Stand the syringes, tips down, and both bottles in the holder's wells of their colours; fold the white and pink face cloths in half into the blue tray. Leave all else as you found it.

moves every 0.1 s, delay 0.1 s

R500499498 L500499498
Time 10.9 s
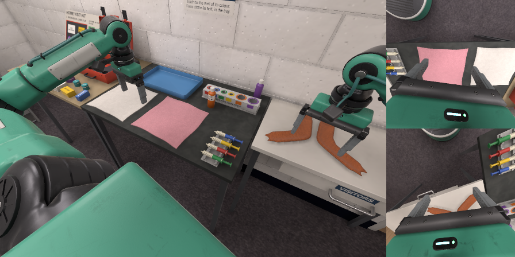C546 R586595329500600500426500567110e631552247 L446596385500600499426500567110e376570332 E541545

B500502500
B501508502
B503516503
L498500501 B504524505
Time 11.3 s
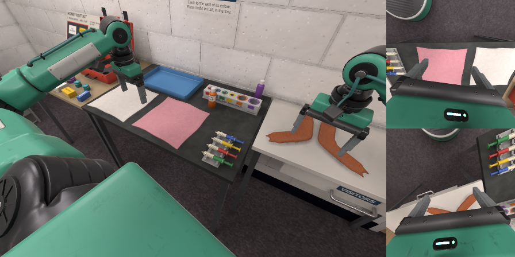C546 R586595329500600501426500567110e631552247 L446596385499600500426500567110e376570333 E541545

B505532507
B506539508
B507545509
B507552511
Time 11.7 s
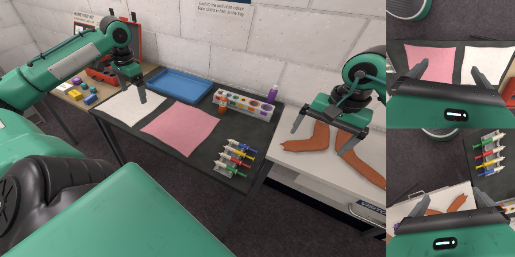C546 R586595329500600500426500567110e633552245 L446596385500600499426500567110e377570331 E541545

B508557512
B509561513
B509565514
B509568514
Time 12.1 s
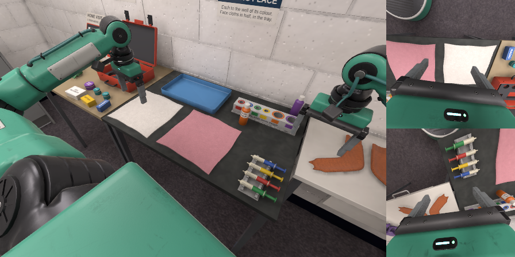C546 R586595329500600500426500567110e633552244 L446596385500600499426500567110e378570330 E541545

B510570514
B510570514
B510569514
R501499498 B510569514
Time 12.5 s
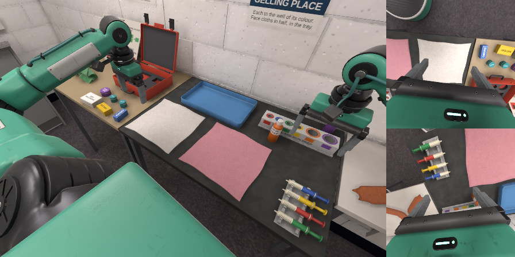C546 R586595328500600500426500567110e634552243 L446596385500600499426500567110e379570330 E541545

B510566514
B509563514
B508559513
B508555511
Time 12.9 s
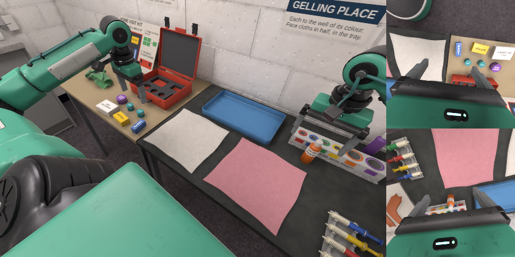C546 R586595328500600500426500567110e634552243 L446597385500600499426500567110e379570330 E541545

B507549510
B506543509
B505536508
B504528506
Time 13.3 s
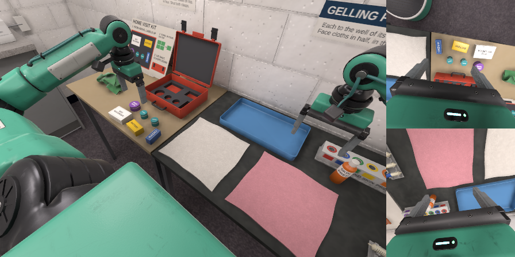C546 R586595328500600500426500567110e633552244 L446596385500600499426500567110e378570331 E541545

B503520504
B502513502
hold
hold
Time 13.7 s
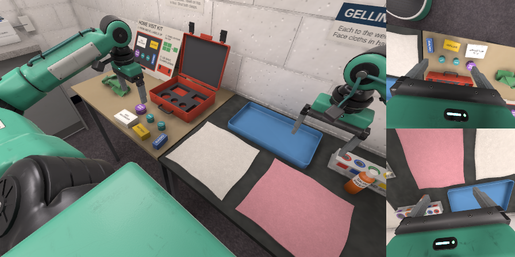C546 R586595328500600500426500567110e632552246 L446596385500600499426500567110e376570332 E541545

hold
hold
hold
E497500
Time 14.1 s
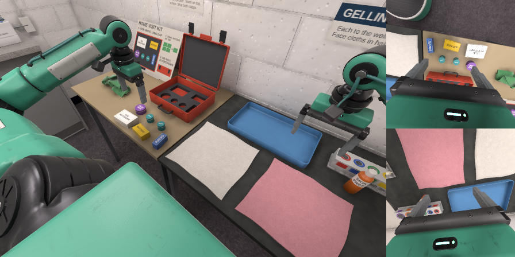C546 R586595329500600500426500567110e631552247 L446596385500600499426500567110e376570333 E541545

E479499
E449498
E415497
E390497
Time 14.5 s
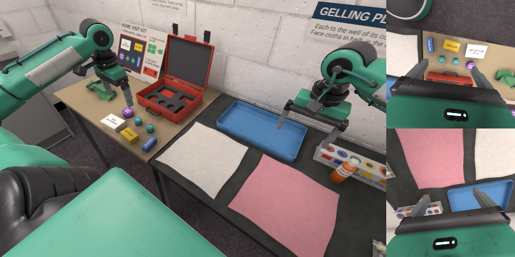C546 R573595338500600500418500558110e628552263 L428596378500600499418500558110e364570317 E535545

E380496
E390497
E417497
E452499
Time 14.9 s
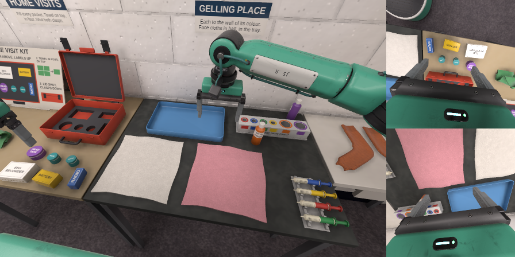C545 R514595360500600500401500513110e598552319 L367597327500600499401500513110e339570243 E507544

hold
hold
hold
hold
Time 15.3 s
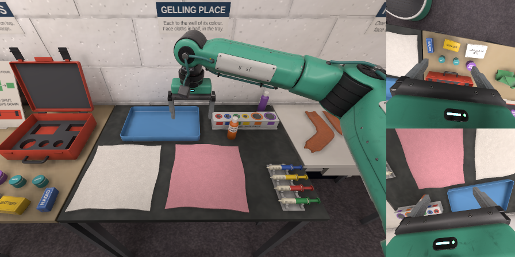C545 R499595361500600500400500501110e587552329 L357597311500600499400500501110e339570225 E500544

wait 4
L502500499500501500500
L502501499500502500500
L502501499500503499500
L503502499500503499500e500504502
L503504500500504499500e500506502
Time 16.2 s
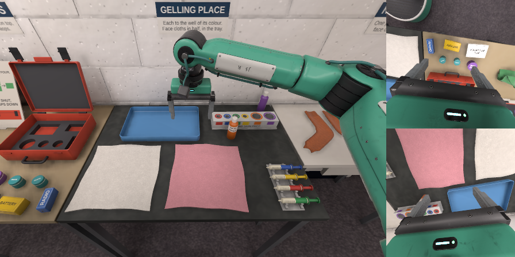C545 R499595361500600500400500501110e587552329 L357598311501600499400501505110e339570225 E500544

L504505501500505499500e500507503
L505505501500506499500e501507505
L506506501500506499500e501508505
L506506501501507498500e501507504
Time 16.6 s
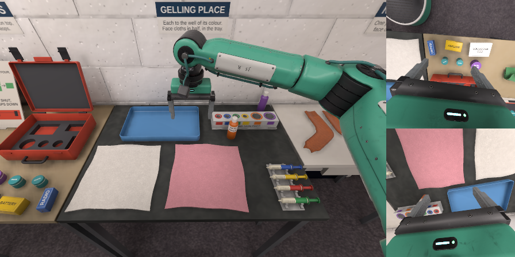C545 R499595361500600500400500501110e587553329 L359601312503600499401503512110e339574226 E500544

L507508502501508498500e501508505
L508507503501509498500e501508506
L510508504500510498500e501508509
L511509505500511497500e501509509
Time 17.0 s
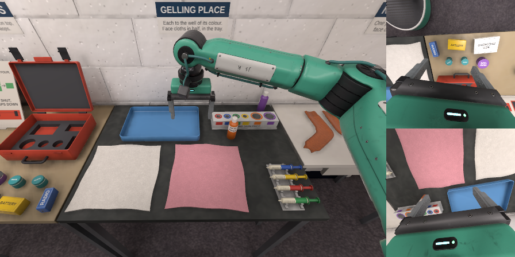C545 R499595361500600500400500501110e587552329 L362605313506600498404506527110e340579228 E500544

L512508506501511497500e501508508
L514509506501512498500e502511511
L515508507501513498500e502511513
L517507509502514498500e502509514
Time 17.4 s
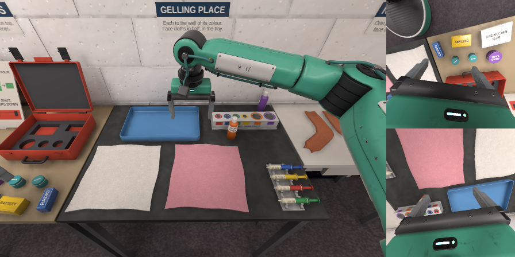C545 R499595361500600500400500501110e587552329 L367609316509600498410509542110e340583231 E500544

L517507510502514498500e502508515
L518506510502515498500e503508517
L519505511502515498500e503508518
L520504511502515499500e503506519
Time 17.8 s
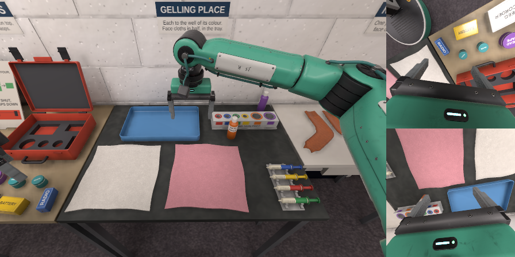C545 R499595360500600500400500501110e587552329 L374612321512599498421511561110e341587237 E500544

L520503511502516499500e503505520
L521502512502516499500e503504521
L521501512502516500500e503504520
L520499511502516501500e504503521
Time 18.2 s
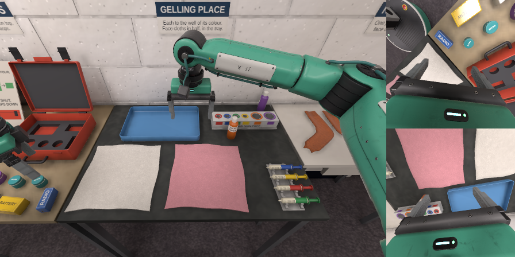C545 R499595360500600500400500501110e587552329 L383613326512599497438510578110e343589245 E500544

L520498511502515501500e504502521
L519498511502515501500e504501521
L518497510502515501500e504499521
L517496509502514501500e504497520
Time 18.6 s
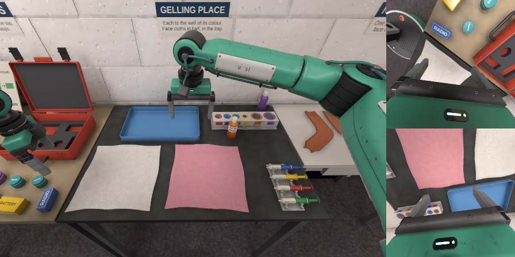C545 R499595360500600500400500501110e587552329 L391613332510599497458507590110e344589254 E500544

L516496509502514502500e503496518
L515496508502513502500e504496518
L514495507502512502500e504496517
L512495506502511502500e503495514
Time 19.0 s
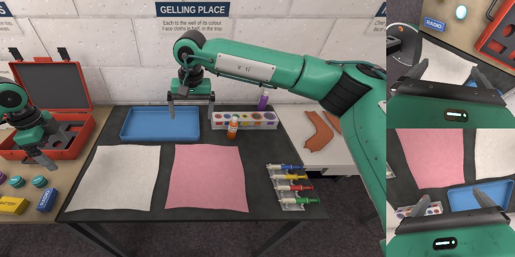C545 R499595360500600500400500501110e587552329 L397612336507600498477504597110e346587262 E500544

L511495506502510502500e503494514
L509495505501509502500e503495513
L508495504501507502500e503495512
L507496503501506502500e503495510
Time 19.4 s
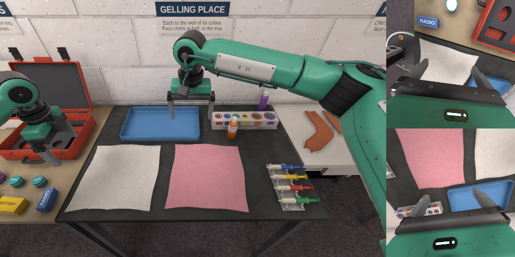C545 R499595360500600500400500501110e587552329 L401610338503600499492501600110e347584267 E500544

L506496502501506502500e502496508
L504497501501505502500e502497507
L503498501500503501500e502499506
L503498500e502499505
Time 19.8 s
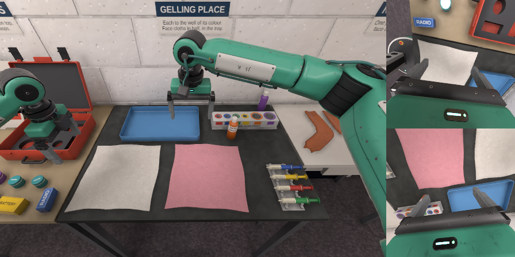C545 R499595360500600500400500501110e587552329 L403609340500600500500500600110e347582270 E500544

L502498499500501500500
L501498499
hold
hold
hold
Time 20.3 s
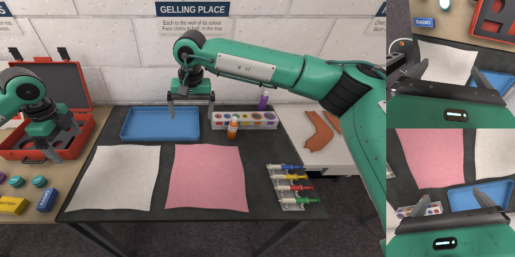C545 R499595360500600500400500501110e587552329 L403609340500600500501500600110e347582271 E500544

hold
L502498498
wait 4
R500499498499501501500
R499499496498502504500e501500500
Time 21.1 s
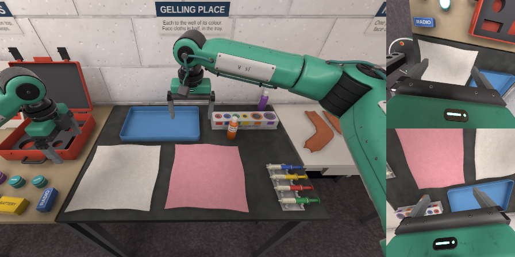C545 R499595360500600500400500501110e587552329 L404609340500600500501500600110e347582271 E500544

R497499493497503506500e505501499
R495499491495504508500e508502498
R493498489493506511500e508500498
R491495487491508513500e511501497
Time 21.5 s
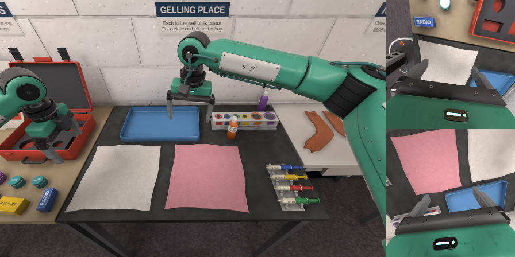C545 R496595357487599493401488509110e590552328 L404609340500600500501500600110e347582271 E500544

R489492485489510515500e514502496 L501498499
R487489484487512517500e514503496
R486485484485513519500e516504495
R486479485482516520500e520504493
